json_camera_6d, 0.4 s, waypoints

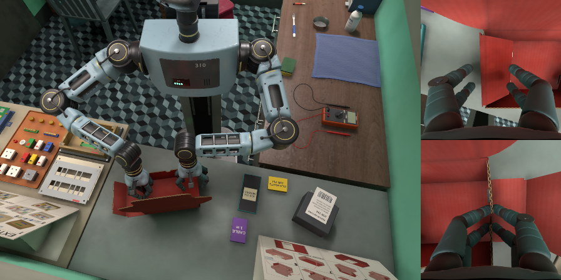R -262 208 1027, 6 73 68, -99 10 -2, 0, tips 17 -5 130, 19 9 131, -19 7 129, -19 -7 130. L -66 162 998, 6 65 76, -99 12 -3, 59, tips 19 37 131, 19 -38 131, -19 -37 131, -19 38 131. Base. Camera 1834, -3 -47 -88
{"right": {"position": [-0.262, 0.208, 1.027], "rotation": [0.084, 0.679, -0.729, -0.995, 0.101, -0.021], "gripper": 0.000, "thumb": [0.017, -0.005, 0.130], "index": [0.019, 0.009, 0.131], "middle": [-0.019, 0.007, 0.129], "ring": [-0.019, -0.007, 0.130]}, "left": {"position": [-0.066, 0.162, 0.998], "rotation": [0.113, 0.752, -0.649, -0.992, 0.124, -0.030], "gripper": 0.059, "thumb": [0.019, 0.037, 0.131], "index": [0.019, -0.038, 0.131], "middle": [-0.019, -0.037, 0.131], "ring": [-0.019, 0.038, 0.131]}, "base": [0.000, 0.000, 0.000]}

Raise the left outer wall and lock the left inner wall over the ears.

{"right": {"position": [-0.262, 0.209, 1.031], "rotation": [0.085, 0.683, -0.725, -0.995, 0.102, -0.020], "gripper": 0.000, "thumb": [0.018, 0.002, 0.127], "index": [0.019, -0.003, 0.126], "middle": [-0.019, -0.008, 0.121], "ring": [-0.019, 0.007, 0.123]}, "left": {"position": [-0.068, 0.170, 1.011], "rotation": [0.122, 0.757, -0.642, -0.991, 0.130, -0.035], "gripper": 0.058, "thumb": [0.019, 0.037, 0.131], "index": [0.019, -0.037, 0.131], "middle": [-0.019, -0.038, 0.131], "ring": [-0.019, 0.037, 0.131]}, "base": [0.000, 0.000, 0.000]}
